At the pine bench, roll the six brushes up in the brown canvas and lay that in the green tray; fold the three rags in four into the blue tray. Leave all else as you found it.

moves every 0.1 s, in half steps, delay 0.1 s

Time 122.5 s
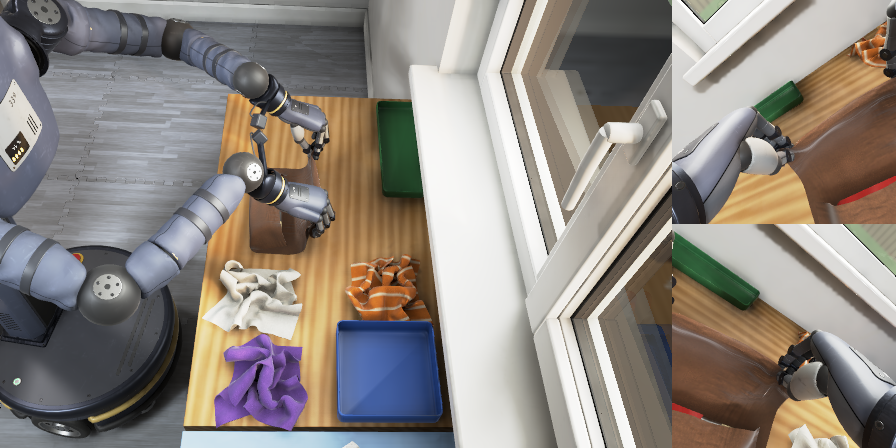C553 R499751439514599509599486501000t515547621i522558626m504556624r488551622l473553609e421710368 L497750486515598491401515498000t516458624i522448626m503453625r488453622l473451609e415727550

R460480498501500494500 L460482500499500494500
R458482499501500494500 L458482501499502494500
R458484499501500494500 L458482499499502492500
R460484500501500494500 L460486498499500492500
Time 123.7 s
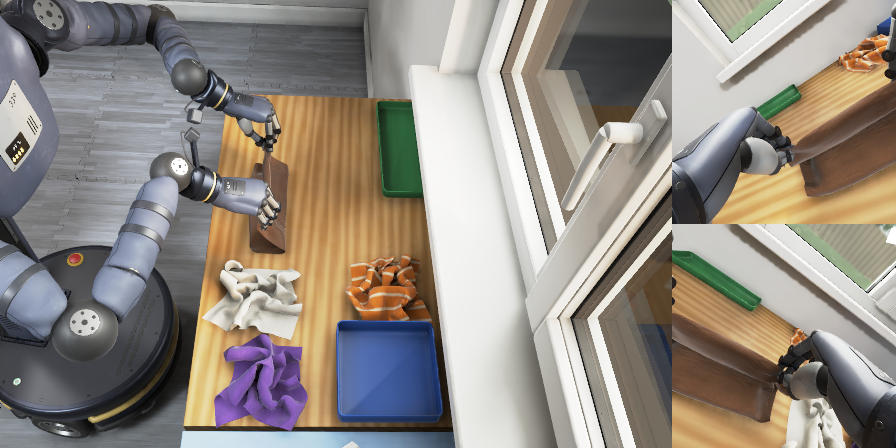C553 R473746439528595511596472501000t515548621i522558626m504557625r488551622l473553609e414714355 L472747486528595490404528498000t515458624i522449626m503453625r488453622l473451609e402727562

R468518500t505528483 L468516498500500498500
R474518499 L474518499
R478518500500500502500 L480520500502500502500
R480520500 L482520500
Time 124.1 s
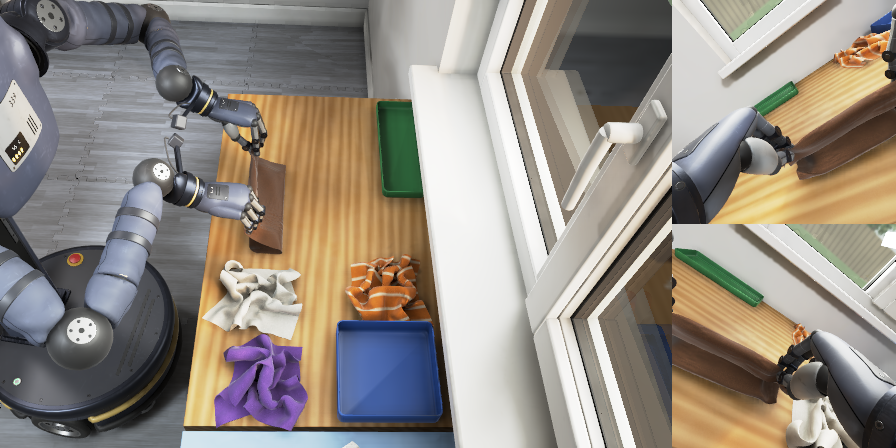C553 R466750439530595511595470501000t515547621i522558626m505556625r488550622l473553609e411718354 L465750486530595490405530498000t515458624i522449626m503453625r488453622l473451609e397729564

R484520500500500504500e496504496 L482520500500500504500
R484520500 L484520500498500504500
R486520500498500504500 L488518499498500504500
R488520499499500508500 L490518499501500506500
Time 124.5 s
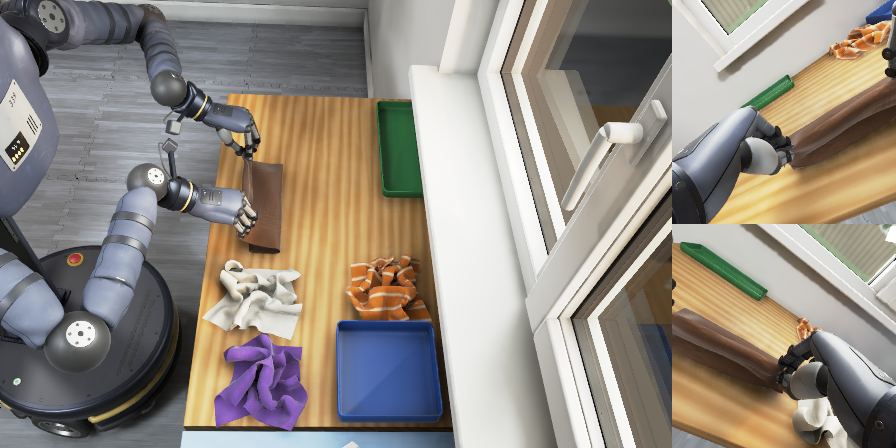C553 R462754439528595511596472501000t515548621i522558626m505556625r488550622l473553609e410720353 L461755486528596490404528498000t515458624i522448626m503453625r488453622l473451609e395730565

R494516499501500508500 L494518499501500508500
R496516498501500510500 L496518500499500510500
R498516500499500510500 L496516500499500512500
R498516502499500512500 L498514500499500512500
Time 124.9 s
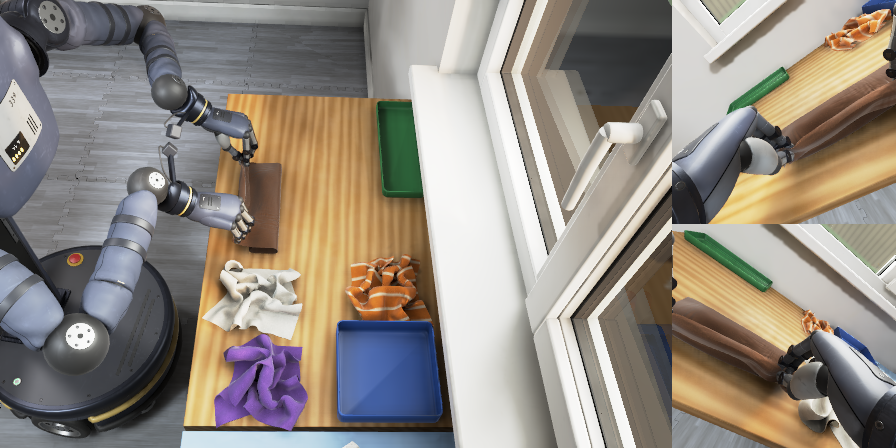C553 R460758438522597511598478501000t515548621i522558626m505556625r488550622l473553609e409721353 L459759485522597490402522498000t516458624i522448626m503453625r488453622l473451609e394730565

R500516500499500512500 L500514500499500512500
R502516500499500512500 L502516500501500512500
R504516500500500514500 L504514500501500512500
R504514500502500514500 L504514500500500514500
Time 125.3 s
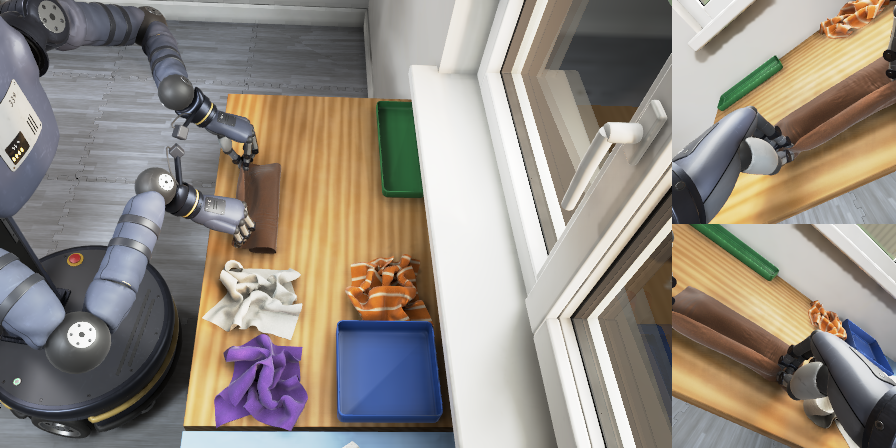C553 R459762439513599510599487501000t515548621i522558626m505556625r488550622l473553609e410722354 L459762486513599490401513498000t516458624i522448626m503453625r488453622l473451609e396731564

R504510502501500512500 L504512500499500512500
R502508500e506490503 L504508500499500508500
R502504500498500504500e504492500 L502504500
L500502500500500502500
